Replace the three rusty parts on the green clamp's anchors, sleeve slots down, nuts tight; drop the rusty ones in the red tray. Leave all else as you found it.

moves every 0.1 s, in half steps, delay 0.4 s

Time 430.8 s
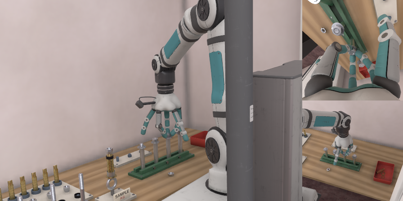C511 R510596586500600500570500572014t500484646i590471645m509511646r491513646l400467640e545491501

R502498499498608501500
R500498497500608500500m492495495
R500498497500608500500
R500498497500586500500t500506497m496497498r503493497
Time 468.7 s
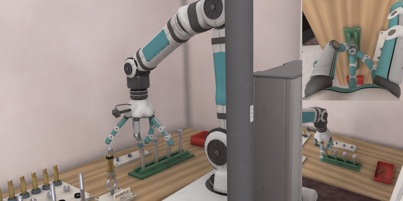C511 R487596563500600500521500598025t500479646i607465634m511517646r487517646l394466635e547490492

R503498500500394500500l498499498
R500498500500392500500
R500500500500392500500l496499496
R502500499500394500500l496499496
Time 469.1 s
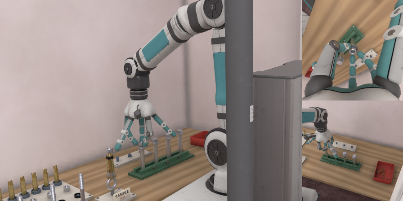C511 R487596563500600500437500577025t500479646i613463629m512517647r487517646l391465633e547490493

R503498500500394500500
R503498500500392500500
R501500502500392500500l498499497
R500500500501394502500
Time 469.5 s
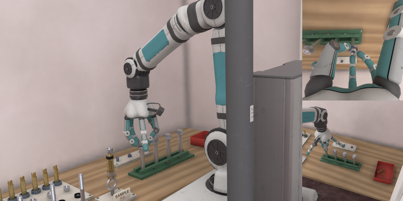C511 R487596563500600500400500508025t500479646i612463630m512517647r487517646l390464632e546490493

R502498499500394503500
R503498500500394500500l498499498
R503498500500394500500l498499498
R502498499500392500500t500502500m499498500r501499500l496499496
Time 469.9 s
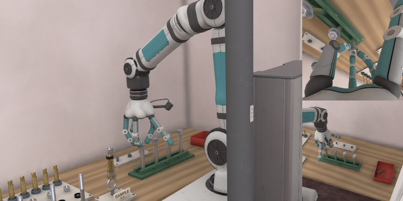C511 R487596563500600500425500434025t500479646i612463630m512517647r487517646l390465632e546490493

R503498500500392500500t500504500m497496500r503497500
R501500502501404502500t500504500
R501500502501442502500t500504500m497496500r503497500
Rt500504500m500499499r499500500
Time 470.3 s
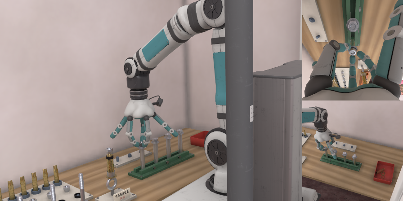C511 R487596563500600500485500401025t500479646i612463630m512517647r487517646l392465633e547490493

Rt500502499m498497498r501498499
Rt500506496i498501502m496493495r505495496l498499498
R502500499500510500500t500510493i495502505m493490494r508491494l501500501
R502498499500548500500i493503506m493490494r508491494l504501503
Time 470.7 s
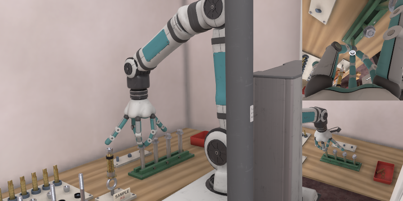C511 R487596563500600500549500413019t500484646i612463630m510515647r489515647l392465633e547490492

R503498500500588500500t500510494i493503506l505502504
R501498502500606500500i494502505m492491494r506492495l505502504
R501498502500608500500i494502505l506502504
R501498502500606500500i494502504
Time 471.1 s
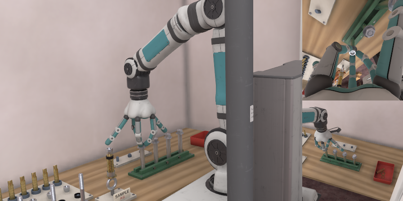C511 R487596563500600500542500409016t500485645i610464632m510513646r490514646l393465635e547490492

R501498502498606501500i497501502
R501498502498608501500i499500501l504501503
R501498502500608500500i497501502l505501503
R501498502500606500500m491491494l504501502
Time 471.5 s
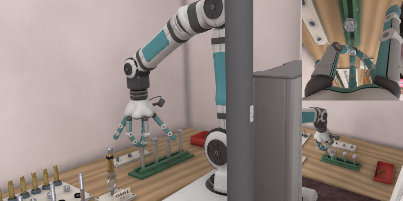C511 R487596563500600500477500403016t500485645i603467638m510513646r490514646l398467639e547490492

R501498502500606500500i498501501l499500499
R501498502500608500500i499500500l500501500
R502498503500608500500i499500501l502501501
R502498503500608500500i497501502
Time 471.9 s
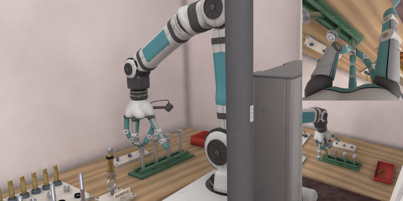C511 R487596563500600500409500458016t500485645i599468641m510513646r491513646l405469643e547490493

R502498503500608500500
R502498503500606500500i501500499r505493496l502500501
R502498503500606500500i501500499l502500501
R502498503500608500500
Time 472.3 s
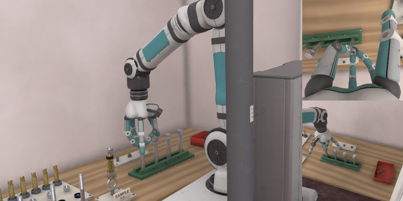C511 R487596563500600500404500527015t500485645i597469642m510513647r491513645l405470643e547490492

R502498503500608500500i498500501m490492494
R504498502500606500500
R504498502500606500500i497501501
R504498502500608500500
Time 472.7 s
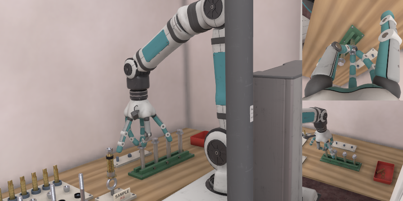C511 R487596563500600500461500592015t500485645i596469642m510513646r491513646l408470644e547490492

R504498502500608500500
R503498500500608500500t501511494i497501501
R503498500500608500500
R503498500500606500500
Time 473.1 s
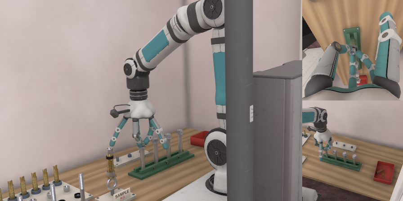C511 R487596563500600500539500592015t500484645i593470644m510513646r491513646l408470644e546490493

R503498500500606500500
R503498500500608500500
R503498500500608500500
R503498500500606500500t501510495m493493495r506494496
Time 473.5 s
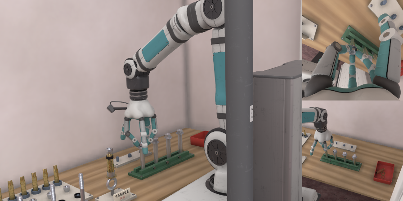C511 R487596563500600500593500535015t500485645i590471644m509513646r490513646l408470644e546490493

R503498500500574500500t500504498m497497498r503497498
Rt500499500m501500500r501500500
R501498502501472502500r500501500
R501498502501424502500t500499500m500501500r500501500
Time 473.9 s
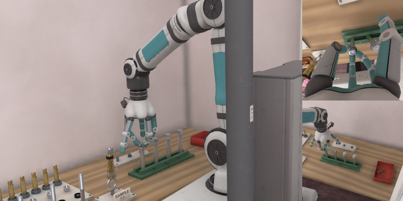C511 R487596563500600500591500458015t500485645i590471644m509513646r490513646l408470644e546490493

R503498500500400500500r500501499
R503500500500394500500t500498500m501502500r500501499
R502500499500392500500t500498499r499501499
R502500499500392500500t500498499r499501500
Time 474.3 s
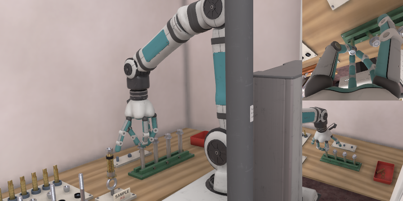C511 R487596563500600500588500452019t500483646i590471644m510514647r488514647l408470644e546490493

R503498500500394500500
R503498500500394500500t500499501i509497496m501501500r500501501l492498495
R501498502500394500500i516495491l487496492
R500500500500392500500t500499501i515495490m501501500r500501501l487496492
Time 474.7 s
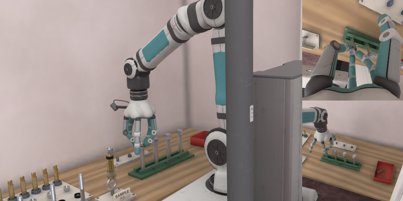C511 R487596563500600500596500529022t500481646i590471644m511516647r488515646l408470644e547490493

R502500499500392500500i510497492m501501500r500501500l488496491
R503500500498394501500i508497494l492497493
R503498500498394501500i507498495l496499496
R501498502500394500500i505498496l493498494
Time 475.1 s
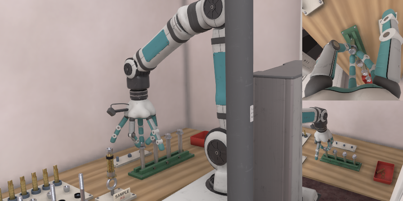C511 R487596563500600500546500589024t500480646i601467639m511516647r488516647l400467639e547490493

R500498500500392500500i502499498
R502500499500392500500
R503500500501394502500i502499498l497499497
R503498500501394502500
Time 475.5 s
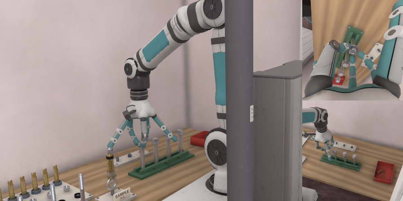C511 R487596563500600499478501597026t500479646i610464632m512517647r488517646l393465635e546490493

R502498499500394500500
R500498500500392500500i501500499l498499498
R501500502500392500500
R503500500500394500500
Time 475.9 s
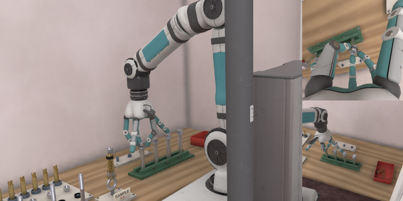C511 R487596563500600500410500543026t500479646i611464631m512517647r488517646l388464630e546490493

R502498499500394500500l499500499
R502498499501394502500
R501498502501394502500
R503500500500392500500
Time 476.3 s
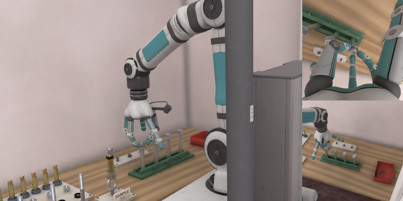C511 R487596563500600499406500465026t500479646i612463629m512517647r488517646l387463629e546490493

R503500500500392500500
R502498499500394500500t500503500m498497500r502498500
R500498500501394502500t500504500m497495500r503496500
R501498502501410502500t500504500
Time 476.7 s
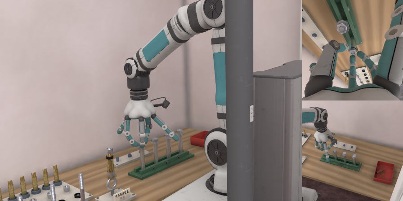C511 R487596563500600500460500408026t500479646i613463629m512517647r488517646l387463629e547490493

R503500500500450500500t500505500m497495500r503496500
Rt500503500m499498499r501499499
Rt500504497i499500501m497496497r503496497l502500501
Rt500508495i495502504m495493495r505493495l505501504
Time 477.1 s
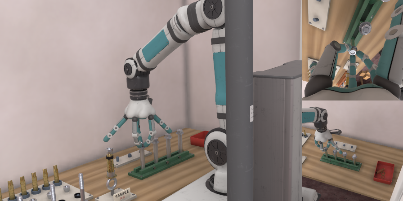C511 R487596563500600500537500407020t500482646i613463629m510515647r489515647l387463629e546490493

R503498500500518500500t500512492i494502505m493490493r507490493l506502505
R501498502500558500500i494502505l506502505
R500498500500592500500t500511494i494502505l506502505
R500498500500606500500i494502505l506502505
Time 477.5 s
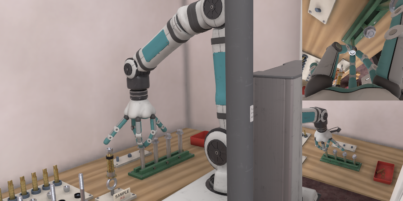C511 R487596563500600500549500413017t500484646i612463630m509513647r490514647l388464630e546490493

R501498502500608500500i494502504r505489495l506502504
R501496502500608500500i494502504m492493495l506502504
R501496502500606500500i494502504r504489494l506502504
R500498503500606500500i493502504m491493494l507502504
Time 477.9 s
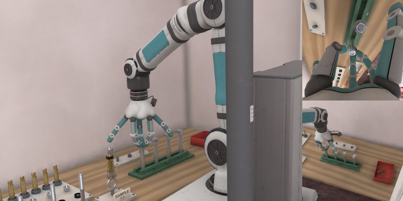C511 R487596563500600500513500401014t500485645i606466635m510511646r492514646l394466635e546490493

R500498503500608500500i493502504r504488494l507502504
R500498503500608500500l506502503
R502498503500608500500i496501502l505502503
R502498503500608500500
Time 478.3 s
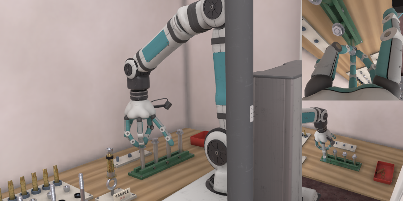C511 R487596563500600499430500428014t500485645i598468641m510511646r492514646l402468640e546490493

R501498504500608500500
R502498503500606500500i498501501
R502498503500606500500
R504498505500608500500
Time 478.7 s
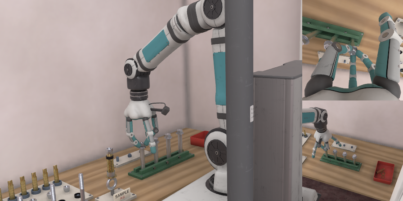C511 R487596563500600499400500501014t500485645i592470644m510511646r492514646l409470644e546490493

R504498505499608498500
R504498502499608498500m490494494r503489494
R504498502500608500500
R504498502502608499500
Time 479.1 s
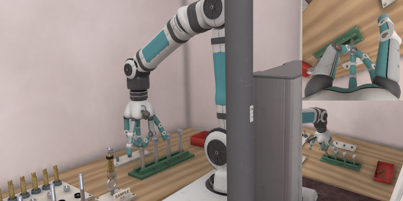C511 R487596563499600500424500565014t500485646i590471645m510511646r492514646l410471645e546490493

R504498502500608500500
R506498501500606500500
R506498501500608500500m493494495r504489494
R506498501500608500500
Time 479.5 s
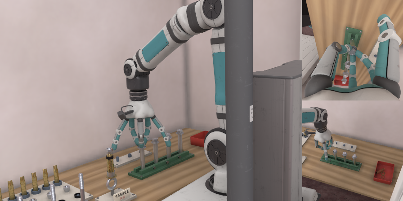C511 R487596563500600499494501600014t500485646i590471645m509511646r491513646l410471645e546490493

R504498499500608500500
R504498499500608500500
R504498499500606500500
R503498498500606500500
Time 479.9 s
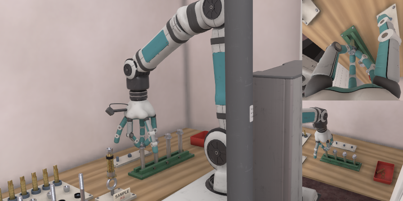C511 R487596563500600500575500566014t500485646i590471645m508512646r490513646l410471645e546490493

R502498499499608498500
R502498499500602500500t500509495m495495497r504491495
R502498499500566500500t500503498m498498499r501496498
R502498499500518500500t500499500m501500500r500499500
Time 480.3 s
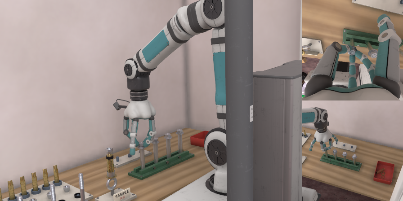C511 R487596563500600500600500493014t500485646i590471645m508512646r490513646l410471645e546490493

R500498500500462500500r499500500
R500498500500418500500t500499500m500501500r499501500
R500498500500398500500m500501499
R503500500500392500500t500498499m501502499r499502499
